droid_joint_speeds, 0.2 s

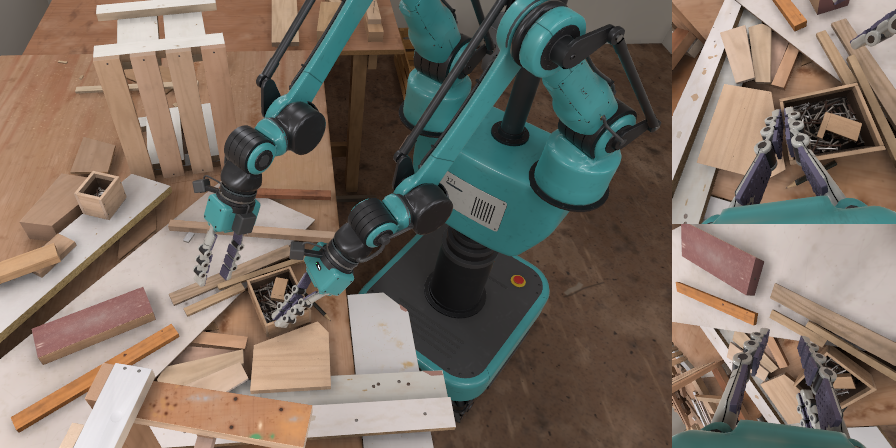R joints 3 38 132 0 63 -85, 707 -215 100, 44 -2 -90, -89 14 -44, 45. L joints -20 44 149 5 49 -7, 669 -76 49, 60 -29 -75, -44 -90 0, 4. Torso joints 83. Camera 1046 348 943, -52 -42 -75, -65 76 3

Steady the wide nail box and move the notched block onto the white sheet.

[0.01, -0.28, 0.26, 0.42, 0.04, 1.06, 0.63, 0.00, 0.00, 0.00, 0.00, 0.00, 0.00, 1.00, 0.000]
